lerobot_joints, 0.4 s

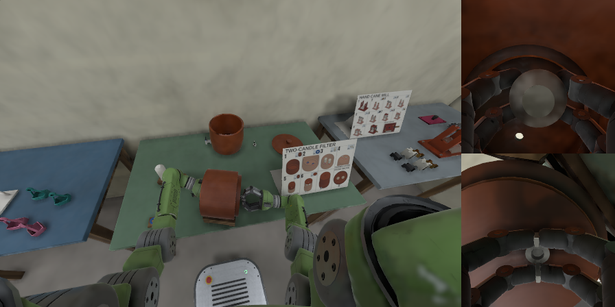R joints 33 -20 60 16 128 -130 141, 414 -124 80, 28 96 0, -61 18 -77, 0, tips 18 -8 130, 18 7 130, -18 7 131, -18 -8 131. L joints -1 12 19 51 113 -133 -135, 444 -29 80, -34 -86 -38, 94 -30 -18, 29, tips 18 23 145, 18 -23 145, -18 -24 146, -18 23 145. Torso joints 740. Base. Head -10 50. Camera 109 -14 802, 63 -11 -77, -17 -98 0
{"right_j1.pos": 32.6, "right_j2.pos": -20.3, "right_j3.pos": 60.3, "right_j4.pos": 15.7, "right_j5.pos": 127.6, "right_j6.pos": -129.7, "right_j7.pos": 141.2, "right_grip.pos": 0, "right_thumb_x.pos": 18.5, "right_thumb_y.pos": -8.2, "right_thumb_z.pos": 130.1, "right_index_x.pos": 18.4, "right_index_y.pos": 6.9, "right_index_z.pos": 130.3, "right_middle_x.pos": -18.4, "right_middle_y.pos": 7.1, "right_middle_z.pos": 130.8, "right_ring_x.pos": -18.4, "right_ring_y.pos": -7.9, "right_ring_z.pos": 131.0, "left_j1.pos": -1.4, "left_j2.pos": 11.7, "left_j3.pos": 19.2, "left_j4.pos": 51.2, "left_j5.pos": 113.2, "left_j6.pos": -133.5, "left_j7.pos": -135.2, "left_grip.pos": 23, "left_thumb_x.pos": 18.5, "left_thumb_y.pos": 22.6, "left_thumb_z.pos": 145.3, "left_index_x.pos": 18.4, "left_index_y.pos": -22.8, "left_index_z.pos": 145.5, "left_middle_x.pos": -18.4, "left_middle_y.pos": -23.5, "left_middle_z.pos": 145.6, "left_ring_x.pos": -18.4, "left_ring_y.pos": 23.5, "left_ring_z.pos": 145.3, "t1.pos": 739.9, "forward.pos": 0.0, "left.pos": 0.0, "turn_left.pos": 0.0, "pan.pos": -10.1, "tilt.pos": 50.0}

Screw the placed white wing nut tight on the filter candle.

{"right_j1.pos": 35.6, "right_j2.pos": -17.9, "right_j3.pos": 58.0, "right_j4.pos": 15.7, "right_j5.pos": 129.3, "right_j6.pos": -134.7, "right_j7.pos": 136.0, "right_grip.pos": 4, "right_thumb_x.pos": 18.5, "right_thumb_y.pos": -11.3, "right_thumb_z.pos": 129.4, "right_index_x.pos": 18.4, "right_index_y.pos": 9.9, "right_index_z.pos": 129.8, "right_middle_x.pos": -18.4, "right_middle_y.pos": 10.1, "right_middle_z.pos": 130.4, "right_ring_x.pos": -18.4, "right_ring_y.pos": -11.0, "right_ring_z.pos": 130.6, "left_j1.pos": -1.5, "left_j2.pos": 11.6, "left_j3.pos": 19.2, "left_j4.pos": 51.3, "left_j5.pos": 113.2, "left_j6.pos": -133.4, "left_j7.pos": -135.2, "left_grip.pos": 12, "left_thumb_x.pos": 16.8, "left_thumb_y.pos": -8.5, "left_thumb_z.pos": 131.1, "left_index_x.pos": 22.4, "left_index_y.pos": 20.2, "left_index_z.pos": 123.2, "left_middle_x.pos": -14.4, "left_middle_y.pos": 24.5, "left_middle_z.pos": 112.6, "left_ring_x.pos": -14.4, "left_ring_y.pos": -22.5, "left_ring_z.pos": 115.4, "t1.pos": 739.9, "forward.pos": 0.1, "left.pos": 0.1, "turn_left.pos": 0.0, "pan.pos": -10.1, "tilt.pos": 50.0}
